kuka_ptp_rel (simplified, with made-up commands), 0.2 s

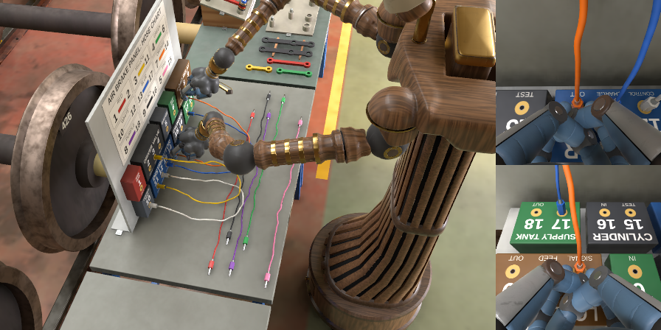R joints 37 98 -115 96 58 -50 32, 875 -195 204, 58 0 -82, 57 71 41, 0, tips 0 27 136, -29 1 100, -1 29 176, -24 -1 180. L joints 17 83 -117 80 47 -54 42, 874 20 68, 58 0 -82, -58 71 -40, 0, tips 0 -28 135, -29 -2 100, 0 -28 179, -27 0 179. Torso joints 436. Base. Camera 221 1337 1705, 17 -62 -77, -98 -22 -4

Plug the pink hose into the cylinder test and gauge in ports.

R: SET_middle({middle_x 0.0, middle_y 0.9, middle_z 2.5})
R: SET_ring({ring_x -1.0, ring_y 0.2, ring_z -0.3})
